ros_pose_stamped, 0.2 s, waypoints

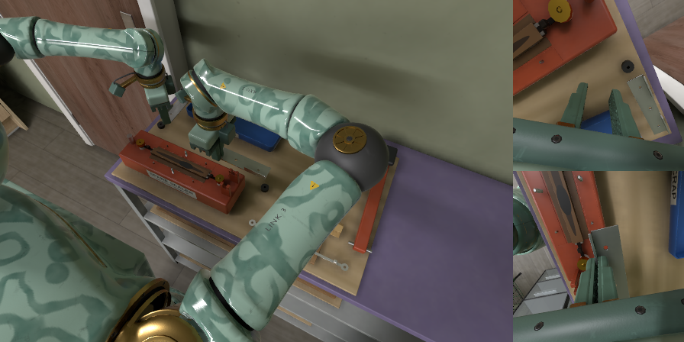R 439 -61 144, 0 0 -100, 100 -2 0, 2. L 508 148 106, 0 0 -100, 69 72 0, 29. Base. Camera 101 -322 739, 48 23 -85, 44 -90 1
right_pose: {position: {x: 0.4389, y: -0.0607, z: 0.1437}, orientation: {x: -0.714, y: -0.701, z: -0.001, w: 0.001}}
right_gripper: {position: 0.0024}
left_pose: {position: {x: 0.5079, y: 0.1478, z: 0.1064}, orientation: {x: 0.374, y: 0.927, z: 0.001, w: 0.000}}
left_gripper: {position: 0.0294}
base: {forward: 0.0000, left: 0.0000, turn_left: 0.000}

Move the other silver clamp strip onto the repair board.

right_pose: {position: {x: 0.4671, y: -0.1182, z: 0.1360}, orientation: {x: -0.713, y: -0.701, z: 0.003, w: -0.001}}
right_gripper: {position: 0.0000}
left_pose: {position: {x: 0.4601, y: 0.1128, z: 0.1231}, orientation: {x: 0.548, y: 0.836, z: 0.000, w: -0.003}}
base: {forward: 0.0000, left: 0.0001, turn_left: 0.000}
